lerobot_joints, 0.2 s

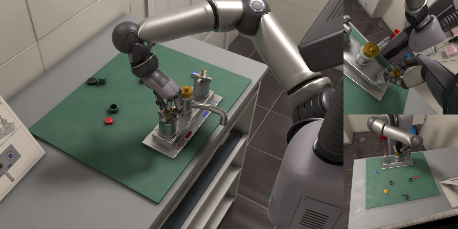R joints 122 36 65 86 -33 -107 -121, 414 -111 122, 0 0 -100, -98 19 0, 18, tips 12 24 104, 20 55 105, 5 54 104, -8 34 52. Torso joints 612. Camera 148 544 815, 26 -66 -71, -93 -37 1
{"j1.pos": 122.2, "j2.pos": 35.7, "j3.pos": 64.6, "j4.pos": 86.4, "j5.pos": -33.2, "j6.pos": -107.3, "j7.pos": -120.7, "grip.pos": 23, "thumb_x.pos": 12.3, "thumb_y.pos": 24.1, "thumb_z.pos": 103.9, "index_x.pos": 20.3, "index_y.pos": 55.4, "index_z.pos": 105.1, "middle_x.pos": 5.0, "middle_y.pos": 54.2, "middle_z.pos": 104.4, "ring_x.pos": -8.2, "ring_y.pos": 34.0, "ring_z.pos": 52.4, "t1.pos": 611.6}

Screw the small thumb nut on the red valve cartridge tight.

{"j1.pos": 124.1, "j2.pos": 39.7, "j3.pos": 62.3, "j4.pos": 88.5, "j5.pos": -29.8, "j6.pos": -99.9, "j7.pos": -109.0, "grip.pos": 4, "thumb_x.pos": 13.5, "thumb_y.pos": 35.2, "thumb_z.pos": 100.7, "index_x.pos": 19.2, "index_y.pos": 48.8, "index_z.pos": 102.8, "middle_x.pos": 4.9, "middle_y.pos": 49.5, "middle_z.pos": 102.3, "ring_x.pos": -8.2, "ring_y.pos": 34.0, "ring_z.pos": 50.4, "t1.pos": 611.6}
